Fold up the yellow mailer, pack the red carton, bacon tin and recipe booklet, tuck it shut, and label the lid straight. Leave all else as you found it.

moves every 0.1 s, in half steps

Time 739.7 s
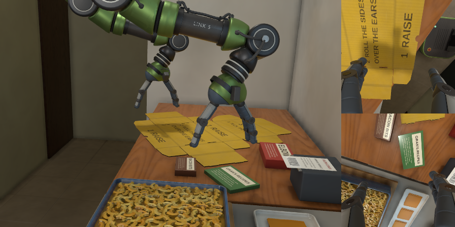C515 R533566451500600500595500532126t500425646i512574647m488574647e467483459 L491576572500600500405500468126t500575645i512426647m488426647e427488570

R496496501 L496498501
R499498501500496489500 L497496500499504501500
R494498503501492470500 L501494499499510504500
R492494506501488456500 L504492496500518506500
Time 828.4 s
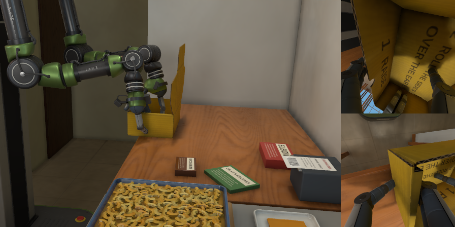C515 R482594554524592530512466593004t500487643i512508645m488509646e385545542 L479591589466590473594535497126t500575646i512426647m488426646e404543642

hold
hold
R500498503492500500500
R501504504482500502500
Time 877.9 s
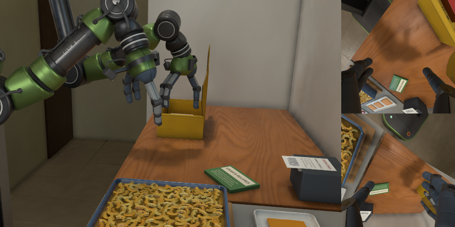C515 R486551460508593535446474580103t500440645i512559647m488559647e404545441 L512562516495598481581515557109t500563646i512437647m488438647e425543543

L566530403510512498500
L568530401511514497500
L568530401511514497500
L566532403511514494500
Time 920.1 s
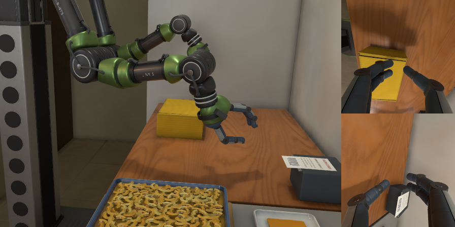C515 R555573485582553522550415516036t500473646i512526646m488526646e443534520 L532560614503599490600496493021t500520646i512482647m488482647e437543644

R519490382504560490500 L523490536499498499500
R518488392503556491500 L512494520
R515490404503548491500
R512492431501536493500
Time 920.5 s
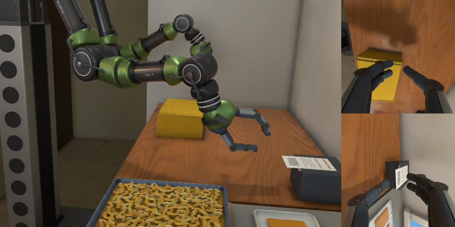C515 R558571466587548496548413498036t500473646i512526646m488526646e445532515 L534559618504599489600496494021t500520646i512482647m488482647e439542645

R508494452500526494500
R502496477
hold
hold
hold
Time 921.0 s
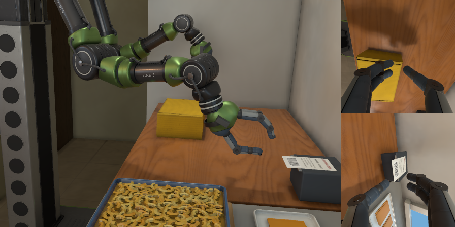C515 R559571461588547489547412494036t500473646i512526646m488526646e446531514 L534559617504599489600496494021t500520646i512482647m488482647e439542645

hold
hold
R499496504
L497498503
R499496504
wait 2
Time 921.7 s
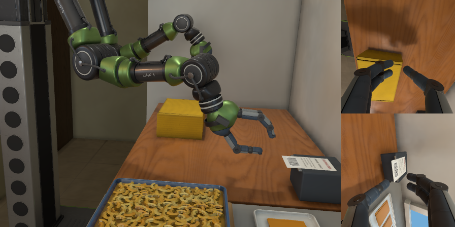C515 R559571462588547489547412494036t500473646i512526646m488526646e446531514 L534559618504599489600496494021t500520646i512482647m488482647e439542645

hold
R501516501497500489500t500502499
R504532501497500477500t500506498i500496499m500496499
R507544501495500470500t500502500i500499500m500499500
R510540501497500469500t500505499i500496499m500496499
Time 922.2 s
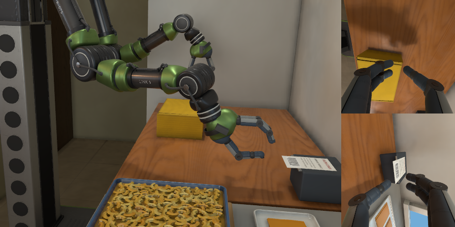C515 R560575462592538488538407495030t500477644i512525646m488524646e444533515 L534559618504599489600496494021t500520646i512482647m488482647e439542645

R517532500497500469500t500499501i500498501m500499501
R520530500497500472500t500503500i500498500m500498500
R524524498497500475500t500498501i500500501m500500501
R527520498497500480500
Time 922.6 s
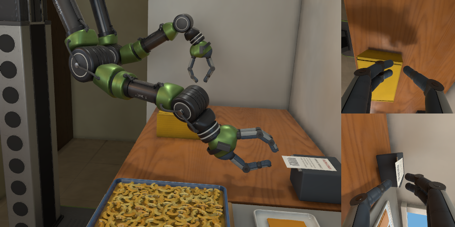C515 R564580461597521488521402497028t500478645i512523646m488522646e444533515 L534559618504599489600496494021t500520646i512482647m488482647e439542645

R527512498497500486500m500501500
R527504498
R524500498499500496500
R524498498
